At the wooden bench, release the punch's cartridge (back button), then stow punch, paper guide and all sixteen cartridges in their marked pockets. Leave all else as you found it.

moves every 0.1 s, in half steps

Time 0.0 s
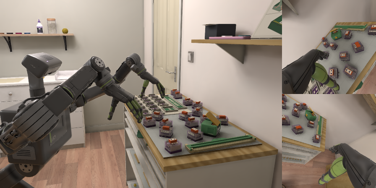C515 R485573449501600500599500487096t515488623i521606624m504606625r487607622l472604602e433551386 L516577547500600499401500512096t515512623i521394624m504394625r487393622l472396602e453573598

R498498499 L498498499
R498494499 L498494499
R498486499e500488500 L498484499e500488500
R497472498e500474500 L497470498e500474500
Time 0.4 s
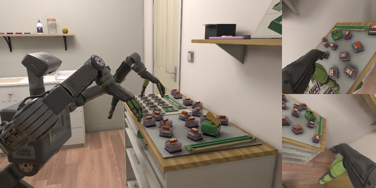C515 R485571449500600500599500487096t515488623i521606624m504606625r487607622l472604602e433550386 L516575547500600499401500512096t515512623i521394624m504394625r487393622l472396602e453572598

R497460498e500462500 L497458498e500462500
R497452498e499458502 L497452498e501456498
R498452499e501458503 L498452499e502458497
R498454499e501458503 L498452499e502458497
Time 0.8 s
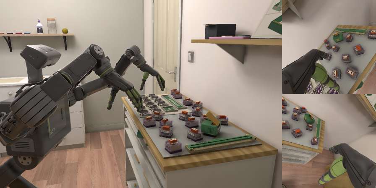C515 R485561449500600500599500487096t515488623i521606624m504606625r487607622l472604602e432541386 L516565547500600499401500512096t515512623i521394624m504394625r487393622l472396602e453563598

R498460499e500460500 L498458499e500462500
R498460499e500460500 L498460499e500460500
R497458498e502462501 L498458499e500462500
R497460498e502462501 L498458499e500462500
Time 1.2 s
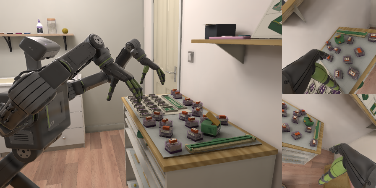C515 R485553449500600500599500487096t515488623i521606624m504606625r487607622l472604602e432533386 L516558547500600499401500512096t515512623i521394624m504394625r487393622l472396602e453554598

R497460501e500462500 L497458498e500462500
R498462499e500462500 L497462498e500464500
R498460499e500462500 L497460498e500462500
R497460498e501462498 L498460499e500462500
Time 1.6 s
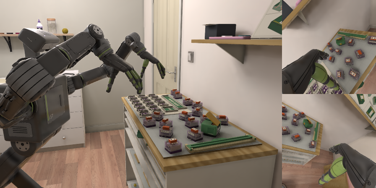C515 R485544449500600500599500487096t515488623i521606624m504606625r487607622l472604602e432524387 L516548547500600499401500512096t515512623i521394624m504394625r487393622l472396602e453546598

R497456498e502460501 L498456499e500460500
R497458498e500460500 L498458499e500460500
R498460499e500462500 L497458498e500460500
R498464499e501464498 L496462500e499464502
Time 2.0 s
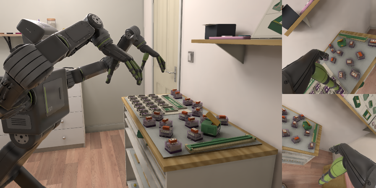C515 R485536449500600500599500487096t515488623i521606624m504606625r487607622l472604602e432516386 L516540547500600499401500512096t515512623i521394624m504394625r487393622l472396602e453537598

R498470499e502466497 L496470500e498468503
R497484498e502480497 L498484499e498480503
hold
hold
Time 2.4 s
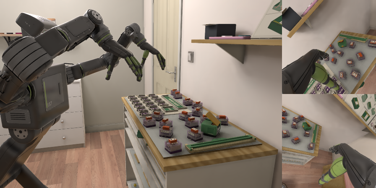C515 R485533449500600500599500487096t515488623i521606624m504606625r487607622l472604602e433511386 L516537547500600499401500512096t515512623i521394624m504394625r487393622l472396602e453533598

hold
hold
hold
R497498501
R497500505504500500500
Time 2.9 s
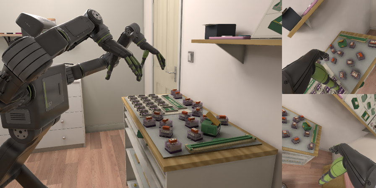C515 R485533449500600500599500487096t515488623i521606624m504606625r487607622l472604602e433511386 L516537547500600499401500512096t515512623i521394624m504394625r487393622l472396602e453533598

R494504510511500504500
R490508517517500507500e499504495
R487510527524500511500e497504494
R484510537531500513500e500510493
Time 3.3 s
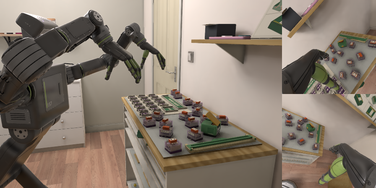C515 R484535453497600509599505487096t515488623i521606624m504606625r487607622l472604602e432512385 L516537547500600499401500512096t515512623i521394624m504394625r487393622l472396602e453533598

R482510543538502517500e499514490
R477508549547504522500e499514490
R473502556553506528500e498516487
R469492558557510533500e498518487
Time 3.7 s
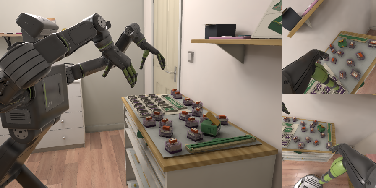C515 R479537466481588544596526490096t515488623i521606624m504606625r487607622l472604602e432515383 L516537547500600499401500512096t515512623i521394624m504394625r487393622l472396602e453533598

R468480560563514538500e496522484
R470464561570518547500e497524485
R475450555573522553500e496524484
R485436547578526561500e494526483
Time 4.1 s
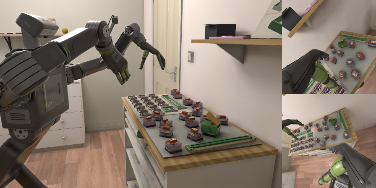C515 R472529481466546582581559500096t515488623i521606624m504606625r487607622l472604602e431520380 L516537547500600499401500512096t515512623i521394624m504394625r487393622l472396602e453533598

R496422535580530566500e493530480
R512412519582532574500e492528482
R532408497584534583500e490528481
R553412475583536589500e489526482
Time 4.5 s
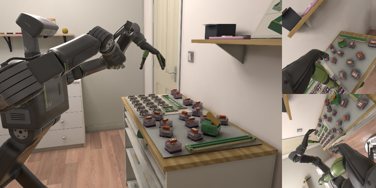C515 R476508486482475595544585530096t515488623i521606624m504606625r487607622l472604602e429525376 L516537547500600499401500512096t515512623i521394624m504394625r487393622l472396602e453533598

R572420454583536596500e489528482
R590438432586536600500e489532482
R604460412586538603500e488534481
R609490399584536603500e487530483
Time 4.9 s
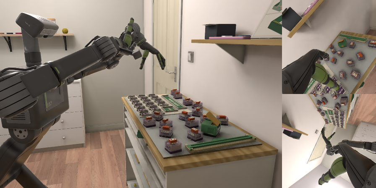C515 R497493472542432560499566576096t515488623i521606624m504606625r487607622l472604602e427531372 L516537547500600499401500512096t515512623i521394624m504394625r487393622l472396602e453533598

R604516391583534601500e486526485
R594540388581536597500
R579560393576536592500
R563572402572534587500e492524491
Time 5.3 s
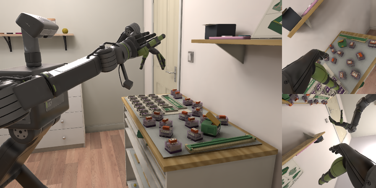C515 R517500449589456512493513599096t515488623i521606624m504606625r487607622l472604602e423536369 L516537547500600499401500512096t515512623i521394624m504394625r487393622l472396602e453533598

R544582415564532581500e496518495
R527592425558530579500e494518494
R511596433555530577500e492518493
R494600441550530577500e492516493
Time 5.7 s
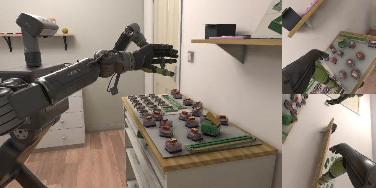C515 R527524429595524482526467591096t515488623i521606624m504606625r487607622l472604602e421540367 L516537547500600499401500512096t515512623i521394624m504394625r487393622l472396602e453533598

R481602445549532576500
R468600447546534572500
R460596449542534568500
R453588453538534563500
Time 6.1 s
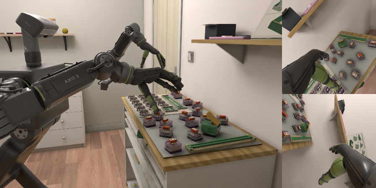C515 R520548417563576480565464567096t515488623i521606624m504606625r487607622l472604602e418542365 L516537547500600499401500512096t515512623i521394624m504394625r487393622l472396602e453533598

R450578455535536559500e488514493
R449566460529534554500e490514494
R451556465524532546500e491512495
R455546470521530540500
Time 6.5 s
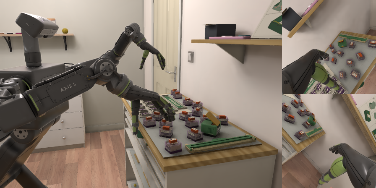C515 R509564409524597490590482540096t515488623i521606624m504606625r487607622l472604602e415545364 L516537546500600499401500512096t515512623i521394624m504394625r487393622l472396602e453533598

R460538477518526533500
R467528481513522526500
R475518488508516518500
R482510492505510512500
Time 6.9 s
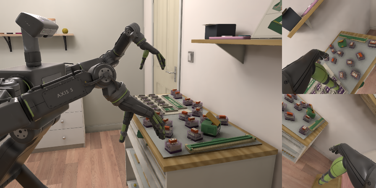C515 R501571405503600499597497524096t515488623i521606624m504606625r487607622l472604602e413545363 L516537546500600500401500512096t515512623i521394624m504394625r487393622l472396602e453532599

R490504497503504506500
hold
hold
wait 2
R497496501
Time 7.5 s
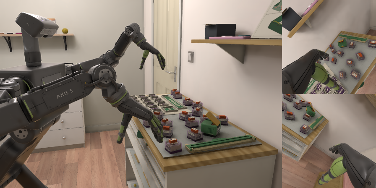C515 R500572404500600500598500522096t515488623i521606624m504606625r487607622l472604602e413546363 L516537547500600499401500512096t515512623i521394624m504394625r487393622l472396602e453532599

R497494501
hold
R497496501
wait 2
R497498501 B501500501
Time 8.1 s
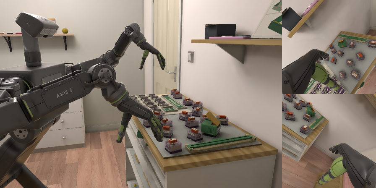C515 R500572404500600500598500522096t515488623i521606624m504606625r487607622l472604602e413545363 L516537546500600499401500512096t515512623i521394624m504394625r487393622l472396602e453532598

B505500507
B512500518
B521501532
B531502545
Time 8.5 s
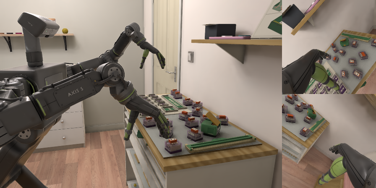C515 R507571410501600501596499527096t515488623i521606624m504606625r487607622l472604602e424545364 L517537553500600500400501507096t515512623i521394624m504394625r487393622l472396602e452532601

R505502503499500502500 B539502555
B544502563
B548503571
R499496502 B551504575
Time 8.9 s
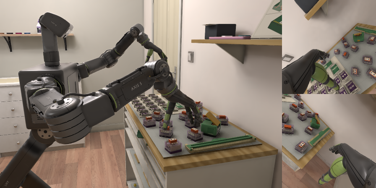C515 R540572434500600500590500544096t515488623i521606624m504606625r487607622l472604602e465545374 L523537576500600500401500489096t515512623i521394624m504394625r487393622l472396602e449533612

B552505576
B551505576
B549504573
B545503566
